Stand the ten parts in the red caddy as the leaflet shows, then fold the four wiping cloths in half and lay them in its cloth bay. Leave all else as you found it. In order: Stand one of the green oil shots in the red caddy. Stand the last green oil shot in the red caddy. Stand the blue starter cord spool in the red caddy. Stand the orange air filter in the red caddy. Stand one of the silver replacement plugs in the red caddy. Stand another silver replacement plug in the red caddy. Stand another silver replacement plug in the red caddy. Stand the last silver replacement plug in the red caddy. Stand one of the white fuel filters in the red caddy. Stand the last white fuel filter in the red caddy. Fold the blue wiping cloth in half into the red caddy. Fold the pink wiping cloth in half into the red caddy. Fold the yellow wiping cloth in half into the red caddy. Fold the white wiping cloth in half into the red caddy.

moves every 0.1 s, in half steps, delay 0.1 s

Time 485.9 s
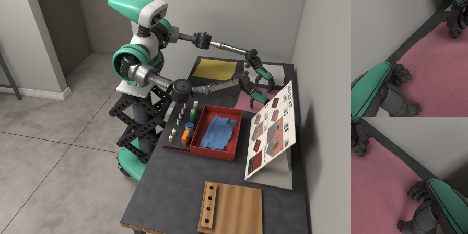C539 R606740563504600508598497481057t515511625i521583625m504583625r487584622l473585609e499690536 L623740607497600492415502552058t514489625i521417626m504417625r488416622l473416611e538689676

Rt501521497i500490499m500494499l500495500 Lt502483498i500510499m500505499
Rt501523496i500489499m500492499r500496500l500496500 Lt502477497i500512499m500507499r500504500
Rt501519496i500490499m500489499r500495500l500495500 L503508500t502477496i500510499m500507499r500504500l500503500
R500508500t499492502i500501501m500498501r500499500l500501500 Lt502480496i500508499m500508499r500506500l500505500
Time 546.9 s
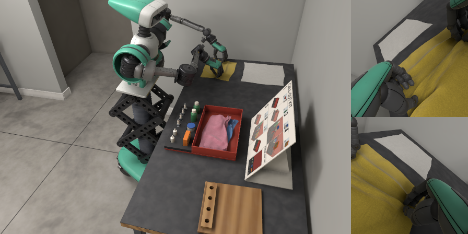C539 R558740658513599506598488483000t517542622i522557625m504558625r487552621l472553609e506691576 L570740703502599489413507549022t516472624i521435625m504435625r487436622l472434609e473668746

L503502500t500493498i500503499m500501499r500501500l500501500
L507500497t500505501i500495501m500496501r500494500l500494500
L508498496t499513502i500490501m500492501r500490500l500491500
L505498496t499510502i500493501m500495501r500494500l500494500
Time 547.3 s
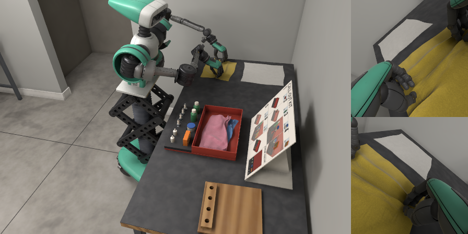C539 R558740658513599506598488483000t517542622i522557625m504558625r487552621l472553609e506691576 L571740702502599489413507548017t516467623i521436625m504435625r487435622l472433610e474668746

L505500496t499511501i500492500m500493500r500492500l500492500
L505502496t500507501i500498500m500498500r500497500l500497500
L505502496t500512501i500493500m500493500r500493500l500493500
L504502498t500512500
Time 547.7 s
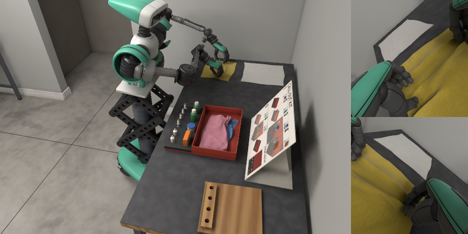C539 R558740658513599506598488483000t517542622i522557625m504558625r487552621l472553609e506691576 L572740702502599489413508548033t515476624i521428625m504428625r487427622l472426610e475668746

L503502500t500512500i500496500m500496500
Lt500511500
hold
hold
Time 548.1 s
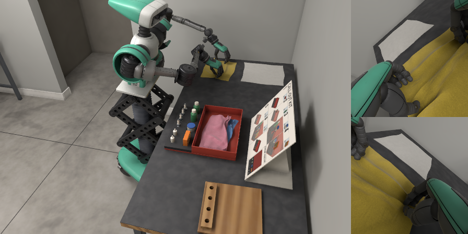C539 R558740658513599506598488483000t517542622i522557625m504558625r487552621l472553609e506691576 L572739701502599489413508549047t515486624i521424625m504424625r487423622l472421610e476668746

hold
Lt500503501
L500506500500500503500
L500508500503500507500t500502501
L499510502504500508500
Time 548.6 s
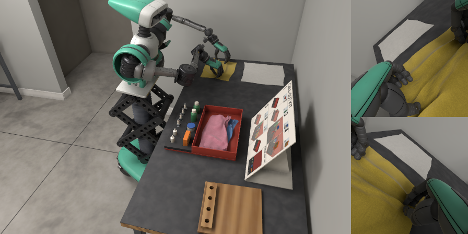C539 R558740658513599506598488483000t517542622i522557625m504558625r487552621l472553609e506691576 L573739701500599490413505549047t515485625i521424625m504424625r487423622l472421610e477668746

L499510502503502507500t500501500
hold
Lt500496500i500502500m500501500r500505500l500504500
Lt500491499i500504500m500503500r500506500l500506500
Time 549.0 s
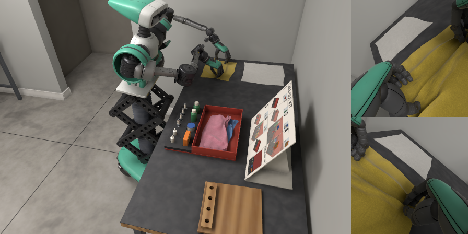C539 R558740658513599506598488483000t517542622i522557625m504558625r487552621l472553609e506691576 L572740701497600491413502549046t515485624i521424625m504424625r487424622l472422610e478669746

Lt500487498i500506499m500504499
Lt500488498r500503500
Lt500494500m500505500r500503500l500503500
L497506500t500501500i500501500r500503500l500503500
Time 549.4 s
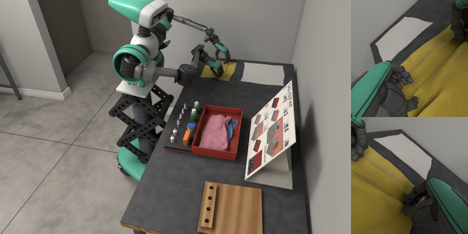C539 R558740658513599506598488483000t517542622i522557625m504558625r487552621l472553609e506691576 L573740701498600491413503549032t515474623i521430624m504425624r487430622l472428610e478669746

Lt500503501i500500501r500503500l500503500
Lm500504500r500503500l500503500
Lt500502501
hold
L492508504m501504500r500501500
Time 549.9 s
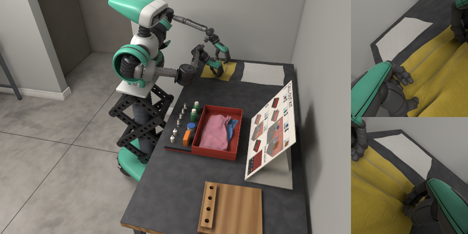C539 R558740658513599506598488483000t517542622i522557625m504558625r487552621l472553609e506691576 L573740701498600491413503549033t515475624i521430625m503425625r487434622l472432610e478669746

L489508505t500502500m501505500l500501500
L488506506
L488508506r500501500
L488508506
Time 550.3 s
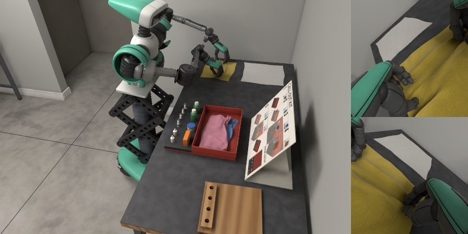C539 R558740658513599506598488483000t517542622i522557625m504558625r487552621l472553609e506691576 L571740702499600491413503549035t515477624i521430625m504425626r487435622l472432610e476668746

L488508506
L488508506
L487508508500498503500
L487508508
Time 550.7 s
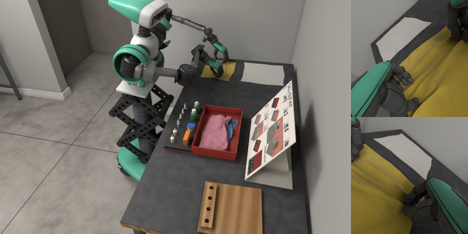C539 R558740658513599506598488483000t517542622i522557625m504558625r487552621l472553609e506691576 L570740703499600491413504549034t515477624i521430625m504425626r487435622l472433610e474668746

L488508506
L488508506
L488508506
L487508508
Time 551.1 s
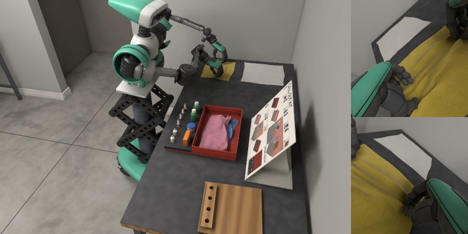C539 R558740658513599506598488483000t517542622i522557625m504558625r487552621l472553609e506691576 L568740704499600491413504549034t515477624i521430625m504425626r487435622l472433610e473668746

L488508506
L491508506
hold
hold
hold
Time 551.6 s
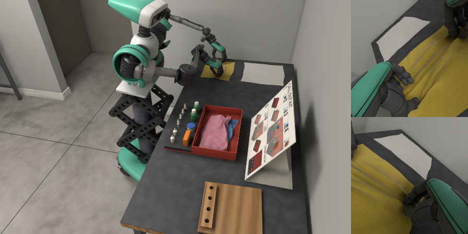C539 R558740658513599506598488483000t517542622i522557625m504558625r487552621l472553609e506691576 L567740704499600490413504549034t515476624i521430625m505425626r487435622l472433610e472668746

L492508504t500502500i500499500m500503499r500497500l500498500
L492506504502500501500r500494500l500495500
L492506504500500500500i500498500m499502499r500492500l500493500
L492506504t500501501i500501500m499501500r500498500l500498500
Lt500495500i500504500m500502500r500503500l500503499
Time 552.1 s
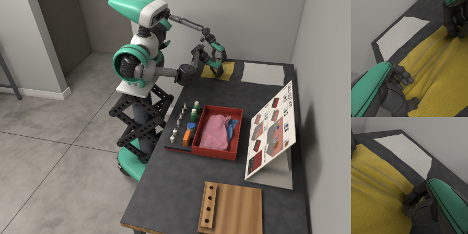C539 R558740658513599506598488483000t517542622i522557625m504558625r487552621l472553609e506691576 L567740704499600490413504549033t515475623i521428625m504426625r487429622l472427610e471667746

L495506504t501488498i500508499m500504499
L494506505500500500500t502482495i500511497m500508498r500504500l500503500
Lt502483495i500510497r500503500l500502500
L495506504t501489497m500508499r500503500l500503500
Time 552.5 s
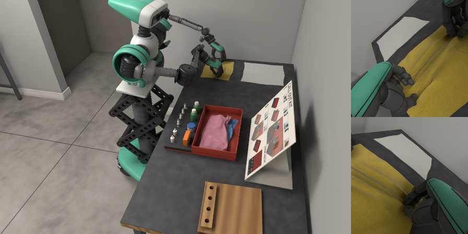C539 R558740658513599506598488483000t517542622i522557625m504558625r487552621l472553609e506691576 L566740705500600490413505549014t516461621i521438623m504428625r487433622l472431609e470667746

L495504504i500504500m500507499r500503500l500503500
L494504505498498499500m500507499l500503500
L495506504t500496499i499505500m500507499r500503500l500503500
L495506504t500495498i499505499m500507499r500503500l500503500
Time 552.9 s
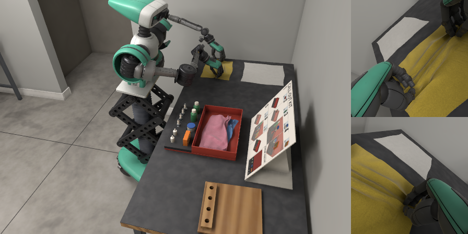C539 R558740658513599506598488483000t517542622i522557625m504558625r487552621l472553609e506691576 L565740705501599489413506549005t517456620i521442623m504431624r487436622l472435609e469667747

Lt500494498m500507499r500503500
L497506505500500500500t500493497i500506498m500507498r500503500l500502500
Ll500502500
L497506505498500499500m500507498
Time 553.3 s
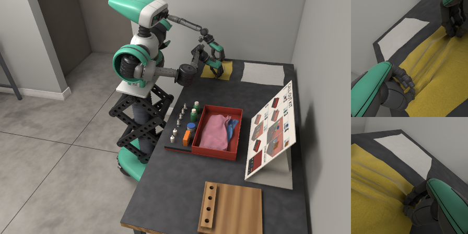C539 R558740658513599506598488483000t517542622i522557625m504558625r487552621l472553609e506691576 L565740705502599489413507549004t517457620i520442624m504433624r487440622l472438609e468667747

hold
L497506505t500493497m500506499
L497506505500498500500t500492497r500501500
Li500507498l500501500
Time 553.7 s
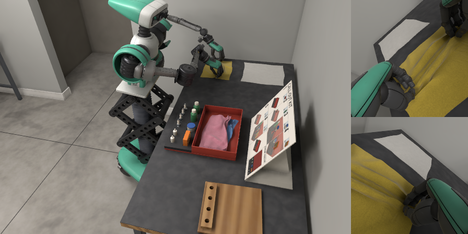C539 R558740658513599506598488483000t517542622i522557625m504558625r487552621l472553609e506691576 L565740705504599488413509549003t517456620i521442624m504435624r487441622l472439609e467667747

L496508502m500506499
L496508502498500499500r500501500
R500504500 Lt500492497i499508498l501501500
L497506505m500506499r500501500
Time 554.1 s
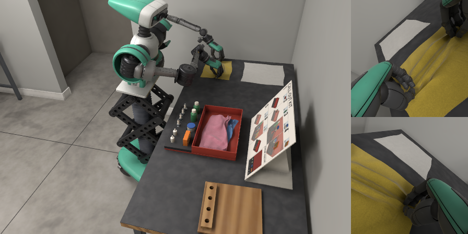C539 R558740658513599506598488483000t517542622i522557625m504558625r487552621l472553609e506691576 L565740705505599487413511548003t517456620i521442624m504436625r487442622l472440609e466667747

Lt501491497
Li500509497m501507498r500501500l500501500
Lt501490497r500501500
Lt501490496l500502500
Lm500507498r500501500
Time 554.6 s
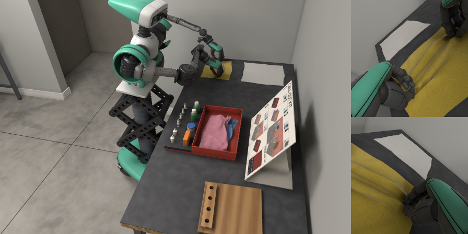C539 R558740658513599506598488483000t517542622i522557625m504558625r487552621l472553609e506691576 L565740705505599487413511548001t516455621i521442625m504436625r487444622l473443609e466667747

Li499510496r500501500
hold
Rt501516493i499488495m500493497 Lt501488495i499511496m500508498
R500502500t501518492i498487495m500492497 L498506503t501487494i499512496
Re496512499 L498504503m500509497r500501500
Ri499486495 Lt501486493i499513495l500501500
Rt502519492e493518500 L498502503t502486494
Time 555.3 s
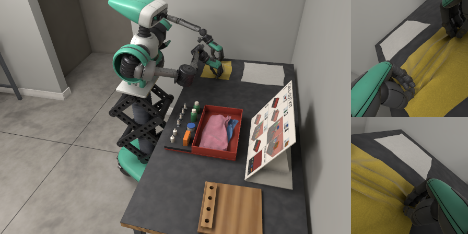C539 R558739658513599506598488483000t516542622i520557625m504557625r487552621l472553609e505692576 L565740705505599487413511548000t516455621i522442625m504438625r487445622l473443609e466667747

R501502498 Lr500501500
Rt501520491m500492497r500499500l500499500
R500502500i498486494 Lt502486494i498514495m500507498l500501500
R500500500 L499500502
R500496500i499485494 L500496503
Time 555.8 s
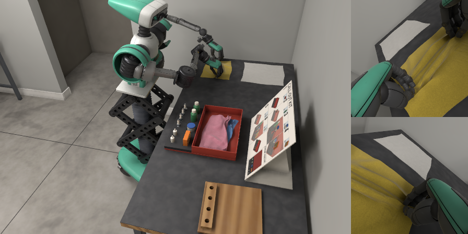C539 R558739658513599506598488483000t516542623i520557625m503556625r487551621l472552609e505694576 L564740705505599487413510548000t515454621i521442626m504440625r487446622l473444609e466667747

R500492500 L502492501t503485493i499515494m501507497r500501500l500501500
R497486500r500499500 L504486501
R494482501 L504482498
R494476501e506484499 L506476499r500501500
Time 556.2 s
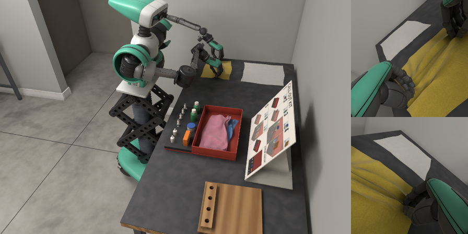C539 R558737658513599506598488483000t517542623i522557626m503556625r487551622l472552609e505693576 L565737706504599487413510548000t515454621i520442626m504441625r487447622l473445609e466667747

R493472503e507478497 L507472497
R493472503e506482499 L506472499
R494472501e504488498 L506472499
R496476499e503490500 L503476500
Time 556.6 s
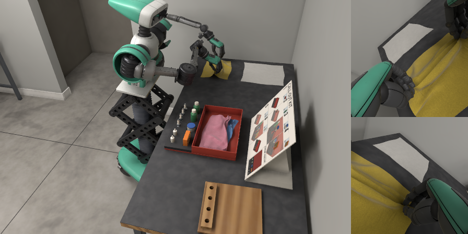C539 R557731658513599506598488483000t517542623i522557626m503556625r487551622l472552609e506689576 L566732705504599487413510548000t515454621i520442626m504441625r487447622l473445609e466667747

R497480500 L503480500
L501490498
hold
hold
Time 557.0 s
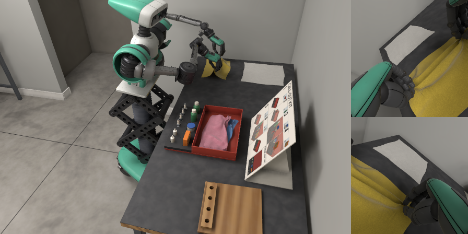C539 R556729658513599506598488483000t517542623i522557626m503556626r487551622l472552609e507688576 L567729705504599487413510548000t515454621i520442626m504441625r487447622l473445609e466667747

R500498500 L500498500
R498494499 L500494500
R498488499500498500500 L501486498500498500500
R500476497502496501500 L502476497
R499464494500496503500e508472489 L503466495502498501500
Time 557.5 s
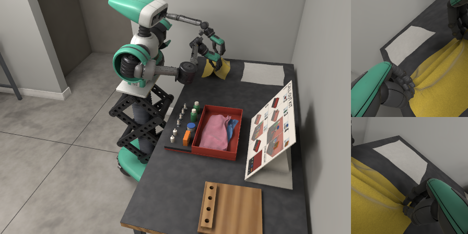C539 R556726658513599507598488484000t517542623i522557626m503556626r487551622l472552609e507687575 L567726705504599487413510548000t515454621i520442626m504441625r487447622l473445609e465666747

R499454492500494503500e513448482 L505454493502496501500
R498446489502494504500e514434476 L505444489502494501500
R499440480502494504500e512428469 L507440483
R500440473500496503500e507426469 L507440476500496503500
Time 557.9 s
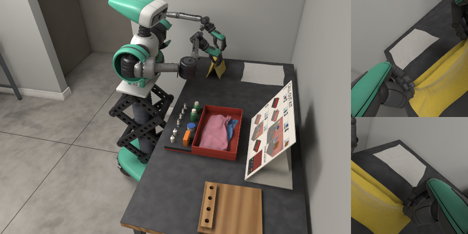C539 R556715656510599508599491488000t517542623i522557626m503556626r487551622l472552609e510675570 L568716703504599488411509545000t515454621i520442626m504441625r487448622l473445609e466666746

R503442468500498503500e501434467 L506442470
R502448462499500504500e498442464 L505448465500500503500
R503450458499500504500m501492496e496448461 L504450459
R503456453500500503500e492450455 L504454456502500504500
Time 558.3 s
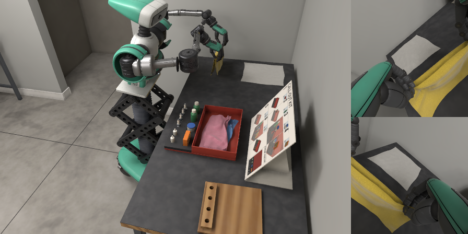C539 R556704648508599508599493489000t517542623i522557626m503556626r487551622l472552609e509662563 L569704695502599489411507544000t515454621i521442626m504441625r487448622l473445609e470666746

R503458451500500503500e490462454 L504456452
R502464445500500503500e490478452 L502462448502500501500
R500474441 L500472444502500501500
R499480438500500503500 L501478440
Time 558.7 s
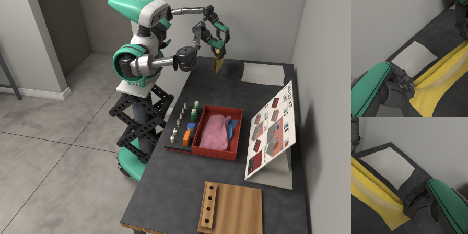C539 R556696635507599509599494489000t517542623i522557626m504556626r487551622l472552609e507656552 L570696683501599490410505544000t515454621i521442626m504441625r487448622l473445609e478666746

R500488437 L500486437
R500492437 L499492436
R499494436 L498494437
R499494436499500502500e477498442 L498494437
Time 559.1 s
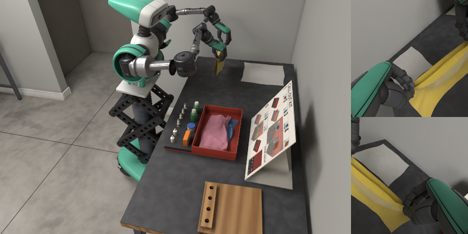C539 R556694624506599509599495489000t517542623i522557626m504556626r487551622l472552609e504657540 L569694671500600490410505544000t515454621i521442626m504441625r487448622l473445609e488666744

R499494436 L499494436
R499494436 L499494436502500501500
R499494436 L499492436
R499494436 L499492436
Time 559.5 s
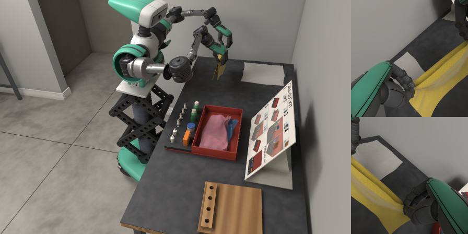C539 R556693610506599509599495489000t517542623i522557626m504556626r487551622l472552609e498658529 L569693657500600491410504544000t515454621i521442626m504441625r487448622l473445609e499667739

R499492436 L499494436
R499492436500500503500e466502454 L498494437
R498494437e463500455 L499494438e550496467
R498494440e466502462 L500494441499500502500
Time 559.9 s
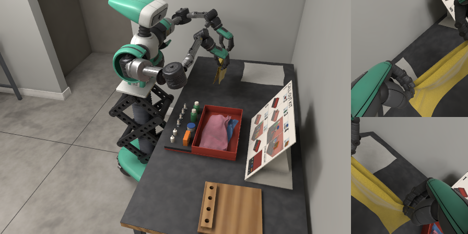C539 R555692596505599509599496489000t517542623i522557626m504556626r487550622l472552609e491659519 L569692643500600491410504544000t515454621i521442626m504441625r487448622l473445609e510668732

R498494450e470504467 L498494450
R499496460e476502476 L499496460
R500496473 L500496473
R499498484 L499496484
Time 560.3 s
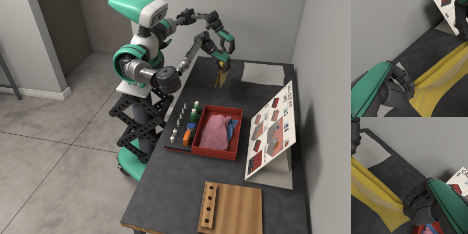C539 R555691588505600509599496489000t517542623i522557626m504556626r487550622l472552609e485659513 L569691634499600490410503544000t515454621i521442626m504441625r487448622l473445609e517667727

R500500493
hold
R500498500
L500500500
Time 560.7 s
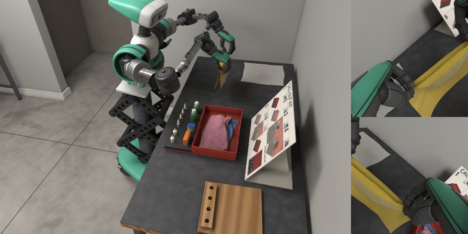C539 R555691587504600509599497489000t517542623i522557626m504556626r487550622l472552609e485660513 L568690633499600490410503544000t515454621i521442626m504441625r487448622l473445609e518667726

hold
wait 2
R500500497 L500498497
R497500493 L499498494
R496498488 L496498488
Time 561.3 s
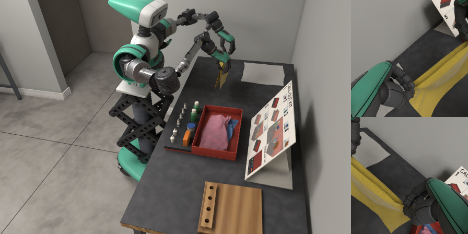C539 R555691586504600509599496489000t517542623i522557626m504556626r487550622l472552609e484660512 L568690633499600490410503544000t515454621i521442626m504441625r487448622l473445609e518667726

R497498483 L495500482
R496498478 L494498474502500501500
R494498474500500503500 L493498468
R493496471 L494498464
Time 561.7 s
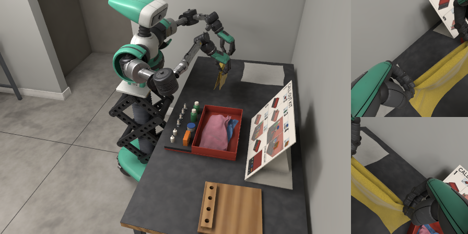C539 R554691583504600509599497489000t517542623i522557626m504556626r487550622l472552609e481660510 L567690628498600491410503544000t515454621i521442626m504441625r487448622l473445609e522667722

R493496471 L492500465502498501500
R494498474 L493498471
R497498481499500502500 L496498478
R496498488 L498500486m500506498
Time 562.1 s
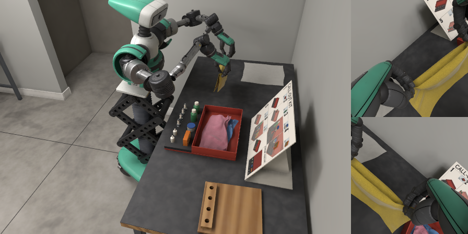C539 R553690576503600509599498489000t517542623i522557626m504556625r487550622l472552609e478661507 L566690621498600492410502543000t515454621i520442626m504441625r487448622l473445609e526666716

R497498493 L499500492
hold
L498498499t503484493
Ll500501500
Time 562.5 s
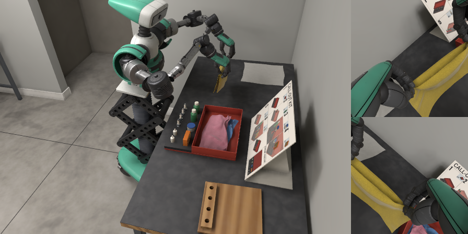C539 R553690575503600508599498489000t517542623i522557626m504556625r487550622l472552609e477661506 L566690620498600492410502543000t515454621i520442626m504442625r487448622l473445609e527666715

Li500516494m501506497
hold
hold
hold
hold
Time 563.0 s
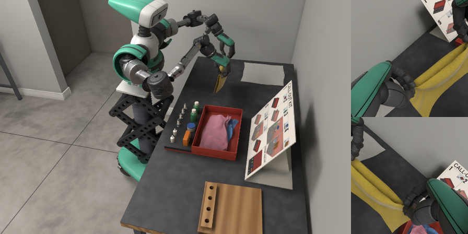C539 R553690575503600508599498489000t517542623i522557626m504556625r487550622l472552609e477661506 L566690620498600492410502543000t516454622i523442626m504442624r487448622l473446609e527666716

hold
hold
hold
hold
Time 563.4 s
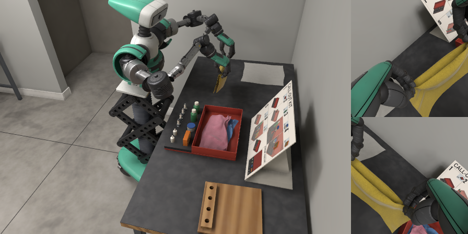C539 R553690575503600508599498489000t517542623i522557626m504556625r487550622l472552609e477661506 L566690620498600492410502543000t516454622i523442626m504442624r487448622l473446609e527666716

hold
hold
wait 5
R499500494 L498500496
R498500489 L498500489
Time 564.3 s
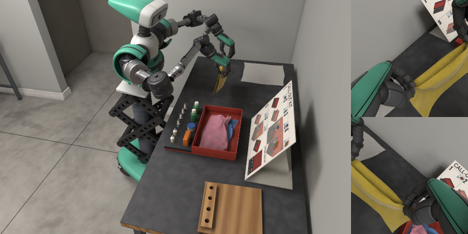C539 R553690575503600508599498489000t517542623i522557626m504556625r487550622l472552609e477661506 L566690620498600492410502543000t516454622i523442626m504442624r487448622l473446609e527666715

R493500478 L494500477
R490500469 L491500467
R487500456 L488500455
R483500447 L486500446e524490458
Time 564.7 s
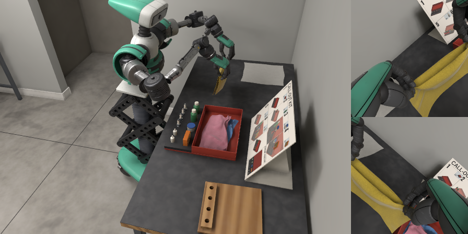C539 R551691569503600508599498489000t517542623i522557626m504556625r487550622l472552609e472662503 L564690613498600492410502543000t517454622i523442626m504442624r487448622l473446609e531666710

R482500441 L485502441
R484500440e447504475 L484500440
R484500440e446504477 L482502439
R484500440e446506479 L484500440
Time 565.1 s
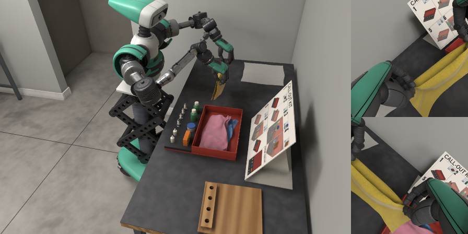C539 R547691556503600508599498489000t517542623i522557626m504556625r487550622l472552609e461663498 L561691600498600492410501543000t517454622i523442626m504442624r487448622l473446609e536665698

R484500440e448506483 L485500438498502499500
R484500440e447506485 L485500438
R482500441e448502488 L484502440
R481500440e448502491 L484500440
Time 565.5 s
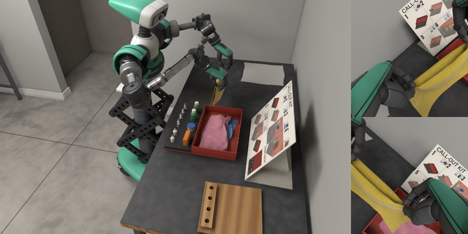C539 R544691543503600508599498489000t517542623i522557626m504556625r487550622l472552609e450664495 L558691587498600491410502544000t517454622i523442626m504442624r487448622l473446609e539663686

R482502439e450504492 L484502440
R484502440e457508495 L485502441
R484502440502498501500e459508496 L485504441
R484500440 L485502438
